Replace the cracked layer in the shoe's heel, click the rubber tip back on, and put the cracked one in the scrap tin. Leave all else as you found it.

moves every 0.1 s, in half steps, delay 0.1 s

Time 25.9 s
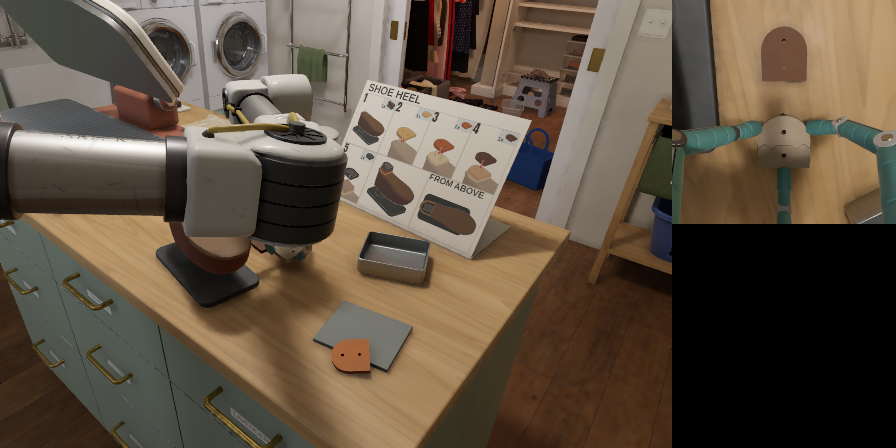C530 R481629440500600499598500520051t500468699i528516699m473516699e487549349

R496514499
hold
hold
Rt500511497i485490496m515492496
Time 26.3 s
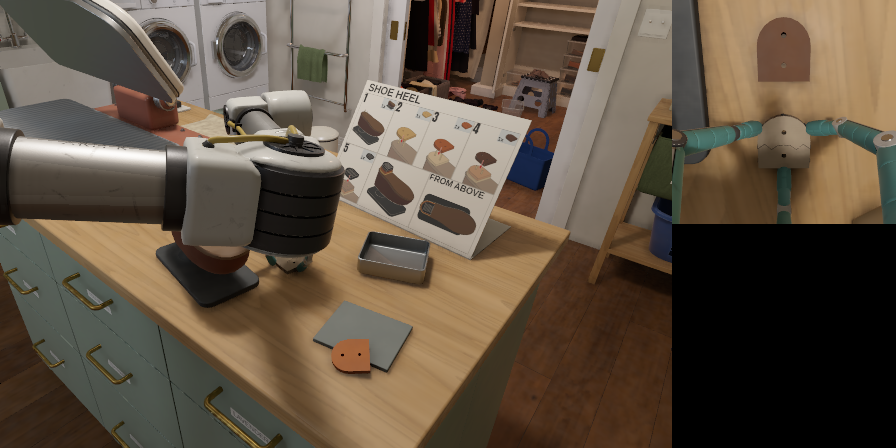C530 R481632440500600500598500520051t500468699i527516699m472516699e487550349

Rt500504499i495497499m505497499
Rt500499500i501500500m499500500
Rt500499500i501501500m499501500
Rt500498500i502501500m499501500
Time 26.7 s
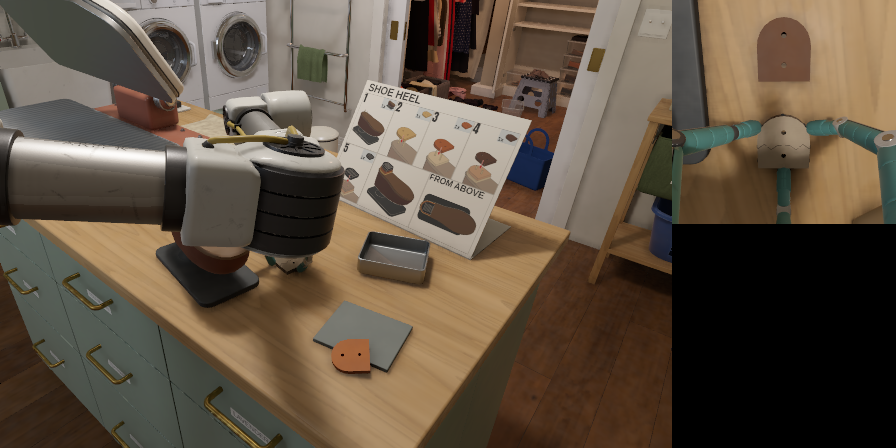C530 R481632440500600500598500520054t500466699i528517699m471517699e487550349

Rt500498500i502501500m499501500
R498494499t500498500i503502500m498502500
R499472497t500495500i507504500m494504500
R503444491500498500500t500496501i508504501
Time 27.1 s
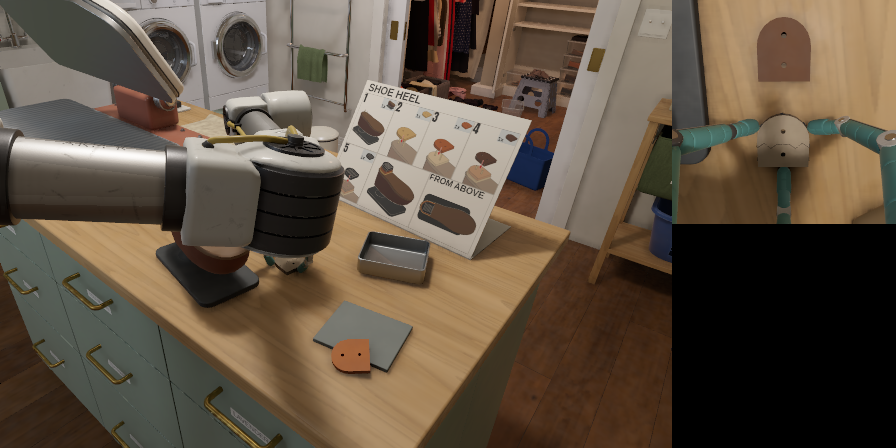C530 R481632440500600500598500520061t500463699i532519699m468519699e487549349

R513416466500488500500t500497501i504502501
R525406437500476500500
R537416407500462500500t500499500m500500501e525456405
R548434387500454500500e523460387
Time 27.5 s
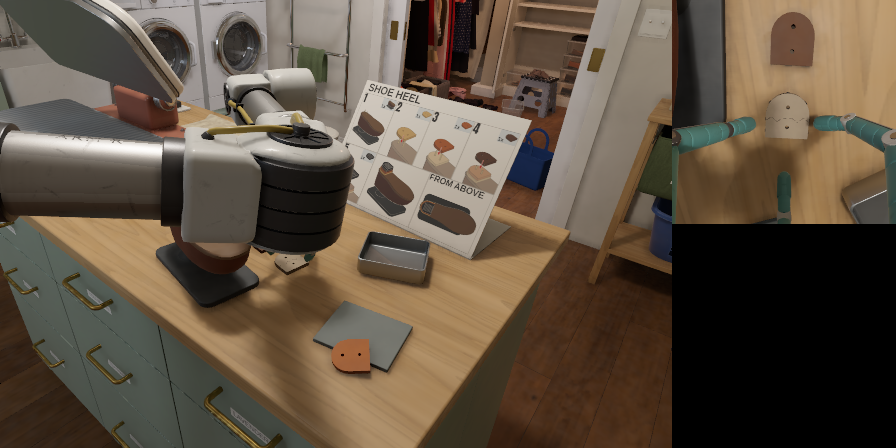C530 R485619433501600501595499530069t500460700i536521700m464521699e490543340

R555456375497450501500e517468379
R556470371497448501500e510474375
R556484369497448501500
R557494367498448499500
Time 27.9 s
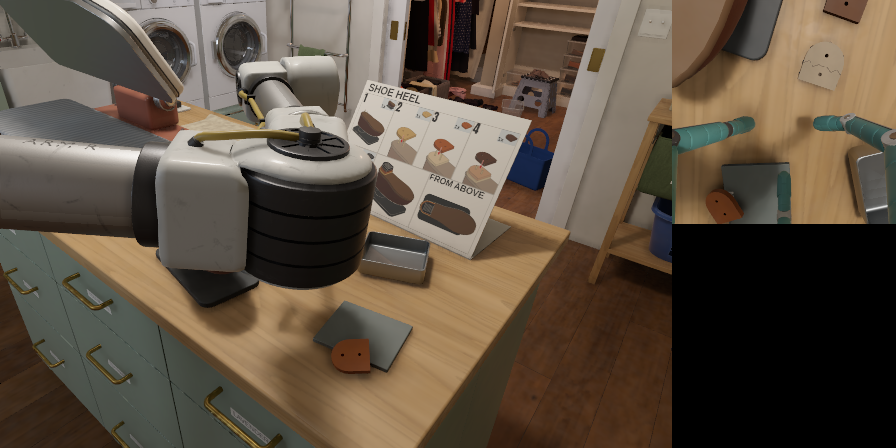C530 R494613413500600500583500555069t500459699i536521700m465521700e493539321

R557504367498448499500
R557514367500448500500
R556526369500448500500
R554536377500452500500
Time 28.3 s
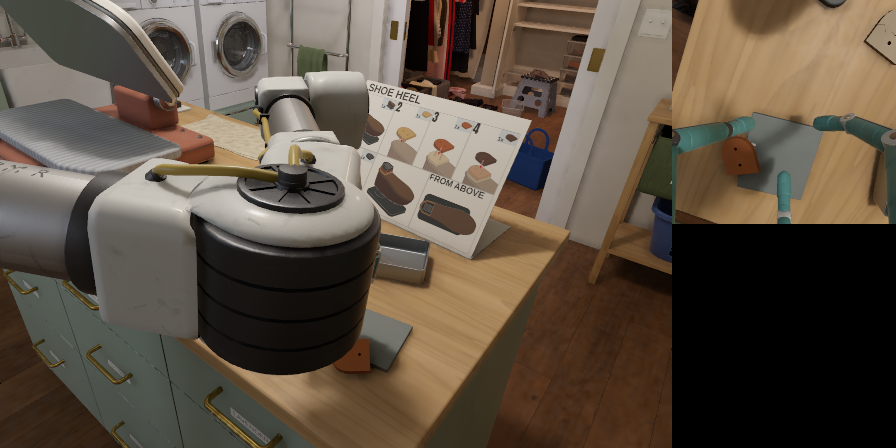C530 R503615392500600501565500576069t500459699i536521700m465521700e490538301

R544542399498464499500
R531546426
R516534457
hold
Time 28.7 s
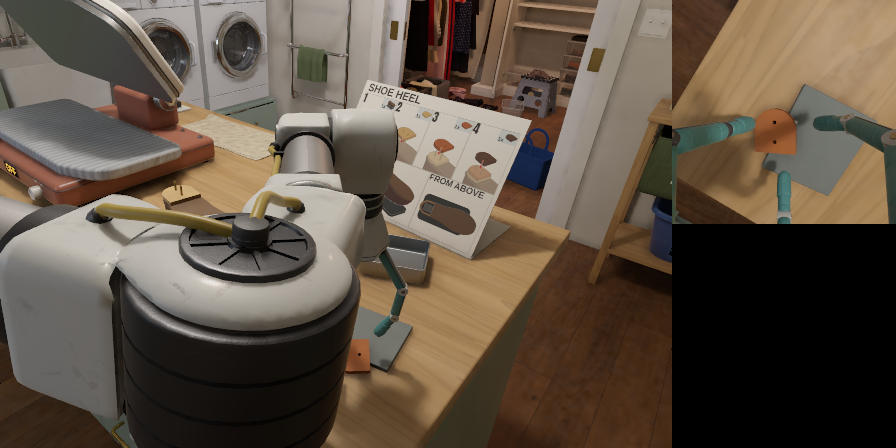C530 R509622379500600500552500585069t500459699i536521700m465521700e487538290

hold
hold
hold
R496504494508500496500
R493510489516500491500
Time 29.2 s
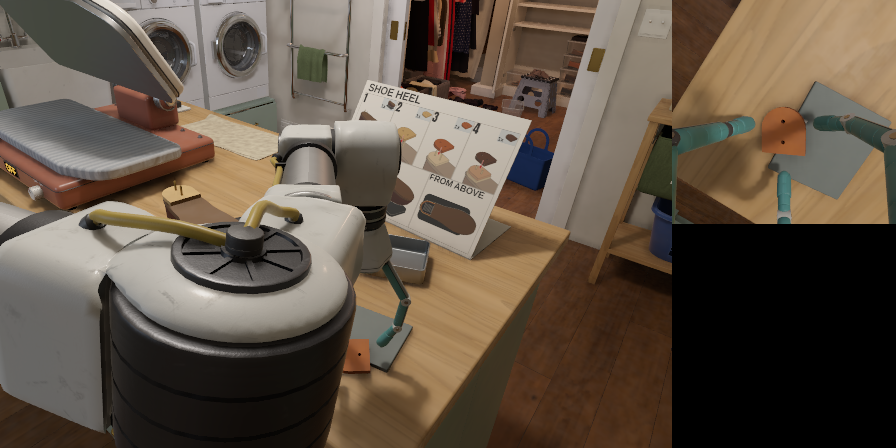C530 R510623378500600500552500586069t500459699i536521700m465521700e487538289

R490520486524500485500
R488524485529500482500
R490528492526500485500
R494526500
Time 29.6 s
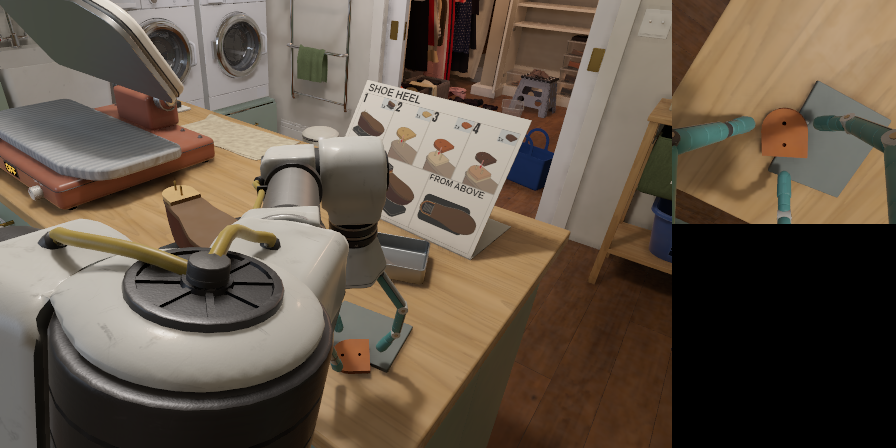C530 R509627376508599512551486585069t500459699i536521700m465521700e482537279

R501520511510498495500
R509510522
R515502530
R515498530500500500500
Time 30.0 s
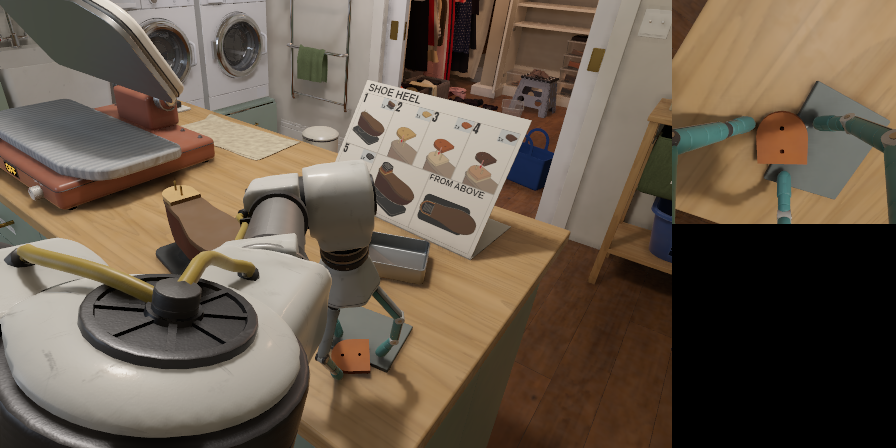C530 R510630379511598518550479584069t500459699i536521700m465521700e482537279

R509492522495500503500
R503486509489500507500
R499480504480500510500
R497478508474500515500e524502561
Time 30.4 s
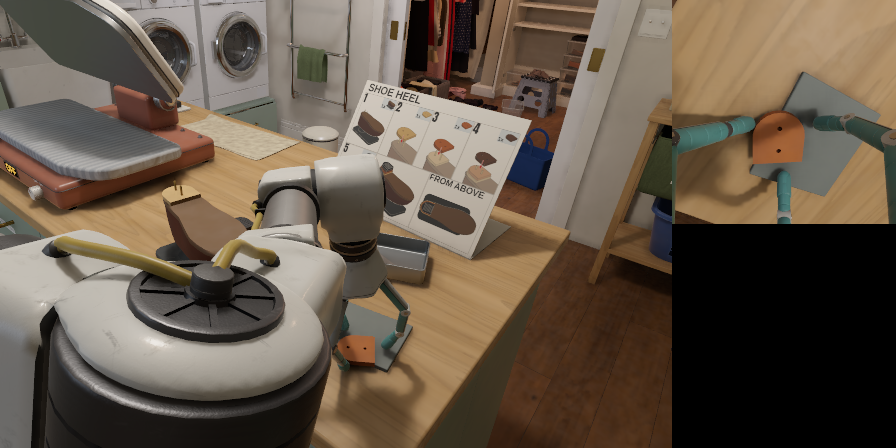C530 R512629381508599515551483585069t500459699i536521700m465521700e485539284

R499478510474500515500e525500565
R501482511479500512500
hold
R497490501492500504500
